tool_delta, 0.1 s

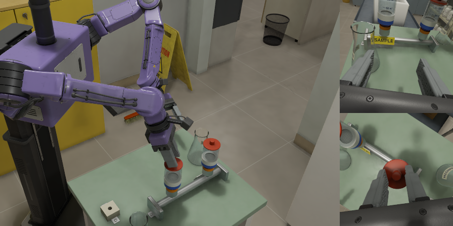R 39 744 732, 35 93 -7, -18 0 -98, 32. L 34 826 987, 42 31 -85, -90 -1 -44, 76. Base. Camera 955, 2 62 79, 100 -4 0

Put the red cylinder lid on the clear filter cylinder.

R495499464501501500538 L500500500 B500500500
